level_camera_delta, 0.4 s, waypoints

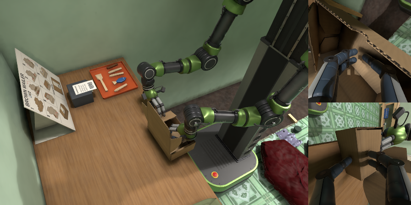R 73 952 735, 42 56 -72, 28 -83 -48, 38, tips 0 -27 145, 12 28 146, -12 27 146. L 137 992 642, -48 80 35, 65 59 -47, 11, tips 0 15 146, 12 -13 147, -12 -14 147. Base. Camera 1019, 4 76 65, 100 -5 0

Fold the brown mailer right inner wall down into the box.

R505513490546500527509t500495501i500503501m500504501 L502511499500500500526t500526505i500500500m500500500 B500500500
